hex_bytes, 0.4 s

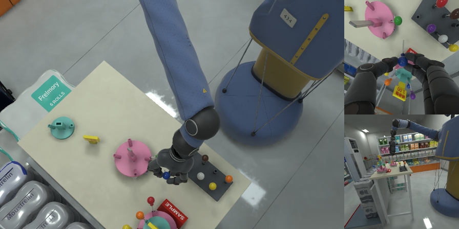R -11 1195 209, -22 96 -18, 96 18 -19, 14, tips 0 -19 175, 15 18 178, -15 17 177. Base. Camera 2260, 1 94 33, 100 -1 0

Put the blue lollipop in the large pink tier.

707533B2E96A9D88C0FFF800800800800800800800800800800800800
